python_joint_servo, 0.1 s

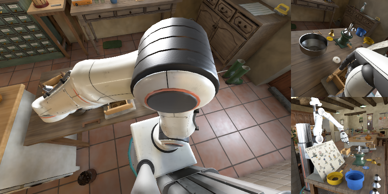R joints -68 7 121 -60 83 125, 353 338 151, 16 16 -97, 52 -85 -5, 60, tips 23 10 176, 22 121 177, 9 62 105, -14 56 94, -31 55 84. Torso joints 451. Base. Camera 2 140 739, 46 -13 -88, -27 -96 0
arm.servo_j([-1.180, 0.123, 2.104, -1.047, 1.443, 2.183])
arm.gripper.move(0.060)
arm.move_thumb(0.023, 0.010, 0.176)
arm.move_index(0.022, 0.121, 0.177)
arm.move_middle(0.009, 0.062, 0.105)
arm.move_ring(-0.014, 0.056, 0.094)
arm.move_little(-0.031, 0.055, 0.084)
torso.move(0.451)
base.move(0.000, 0.000, 0.000)

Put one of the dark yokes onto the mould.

arm.servo_j([-1.218, 0.071, 2.187, -1.130, 1.280, 2.175])
arm.gripper.move(0.082)
arm.move_thumb(0.023, -0.005, 0.176)
arm.move_index(0.021, 0.137, 0.177)
arm.move_ring(-0.014, 0.057, 0.094)
arm.move_little(-0.030, 0.055, 0.084)
